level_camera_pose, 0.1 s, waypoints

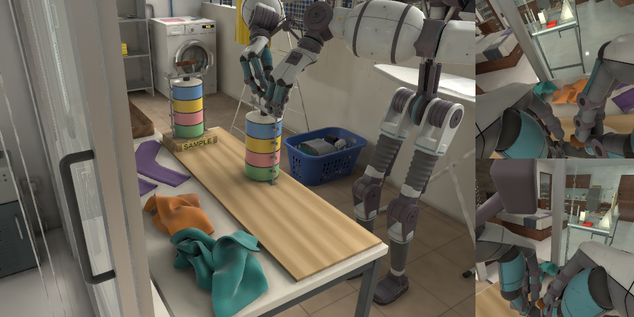R 83 323 1094, 28 85 -44, -67 -15 -72, 0, tips 25 50 153, 33 63 154, 8 67 156. L 118 358 1036, -10 98 18, 57 -9 82, 7, tips 21 -45 153, 34 -76 155, 9 -70 155. Base. Camera 621, 0 45 89, 100 -1 0
R521581523528585456433485428000t500500500i500500500m500500500 L530589509490598518557491582007t500500500i500500500m500500500 B500500500

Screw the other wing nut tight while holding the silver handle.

R521583523528586457433486428000t498514495i498494498m499489495 L529590509490598518557491582005t500497500m500501500 B501500500
